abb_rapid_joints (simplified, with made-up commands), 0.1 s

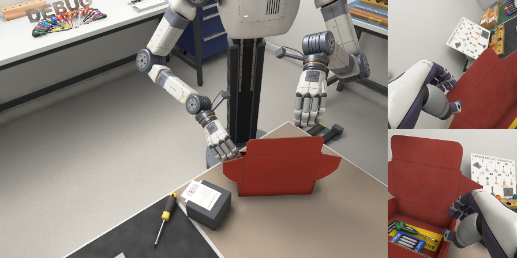R joints -5 39 -30 111 -2 -19 68, 496 -141 119, 38 55 -75, 91 -6 42, 29, tips 15 25 124, 21 69 125, 4 69 126, -12 70 122, -27 72 110. L joints 32 18 -40 121 12 -78 25, 548 26 300, 35 -10 -93, -84 41 -36, 30, tips 15 -24 124, 21 -69 126, 4 -69 125, -12 -70 122, -28 -72 110. Torso joints 717. Base. Camera 1159 -273 864, -74 -1 -68, 6 100 -7
T_ROB_R: MoveAbsJ [-4.5,38.9,-29.6,110.7,-2.2,-18.6,68.5], v10, fine, tool0;
T_ROB_R: g_MoveTo 29.4;
T_ROB_R: Set_thumb [14.9,24.8,124.2];
T_ROB_R: Set_index [20.9,69.2,125.3];
T_ROB_R: Set_middle [3.7,69.2,125.5];
T_ROB_R: Set_ring [-12.4,69.9,121.5];
T_ROB_R: Set_little [-27.3,71.6,109.7];
T_ROB_L: MoveAbsJ [31.9,18.2,-39.6,120.9,11.7,-78.1,24.8], v10, fine, tool0;
T_ROB_L: g_MoveTo 29.8;
T_ROB_L: Set_thumb [14.9,-24.4,123.9];
T_ROB_L: Set_index [20.8,-69.3,125.5];
T_ROB_L: Set_middle [4.0,-69.1,125.3];
T_ROB_L: Set_ring [-12.5,-69.6,121.6];
T_ROB_L: Set_little [-28.0,-72.2,109.6];
Set_torso [716.9];
Set_base [0.0,0.0,0.0];

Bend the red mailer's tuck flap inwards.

T_ROB_R: MoveAbsJ [-4.5,39.0,-29.7,110.7,-2.1,-18.6,68.5], v10, fine, tool0;
T_ROB_R: g_MoveTo 29.6;
T_ROB_R: Set_thumb [15.0,24.6,124.2];
T_ROB_R: Set_index [20.8,69.7,125.0];
T_ROB_R: Set_middle [3.7,69.4,125.6];
T_ROB_R: Set_ring [-12.4,69.9,121.6];
T_ROB_R: Set_little [-27.3,71.5,109.6];
T_ROB_L: MoveAbsJ [32.3,13.5,-40.1,118.1,0.8,-80.2,31.1], v200, fine, tool0;
T_ROB_L: g_MoveTo 30.3;
T_ROB_L: Set_thumb [14.2,-24.4,124.4];
T_ROB_L: Set_middle [4.1,-69.3,125.6];
T_ROB_L: Set_ring [-12.5,-70.3,121.7];
T_ROB_L: Set_little [-28.0,-72.0,109.6];
Set_base [0.0,-0.1,0.0];
